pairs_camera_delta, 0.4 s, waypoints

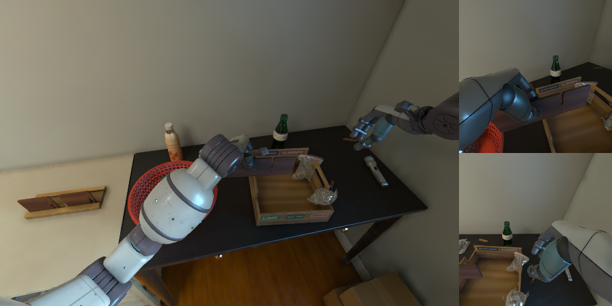R 411 -43 664, -32 57 76, 27 -71 65, 30, tips 21 33 153, 30 83 154, 6 84 155. L 78 35 746, 39 56 73, 9 77 -64, 0, tips 22 -46 153, 30 -66 154, 6 -66 155. Base. Head 12 44. Camera 1528, 0 -72 -69

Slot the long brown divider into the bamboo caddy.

R: position x=-53 y=+10 z=+13 rotation rx=-0.7 ry=-7.8 rz=-16.5 grip=-1 thumb thumb_x=+0 thumb_y=+0 thumb_z=-1 index index_x=+0 index_y=+0 index_z=+0 middle middle_x=+0 middle_y=+0 middle_z=+0 | L: position x=+119 y=+3 z=-2 rotation rx=+1.5 ry=+1.3 rz=-0.7 grip=-1 thumb thumb_x=+2 thumb_y=-22 thumb_z=-8 index index_x=-1 index_y=+14 index_z=-6 middle middle_x=+0 middle_y=+6 middle_z=-3 | base forward=+0 left=+0 turn_left=+0.0 | head pan=-0.1 tilt=+0.0
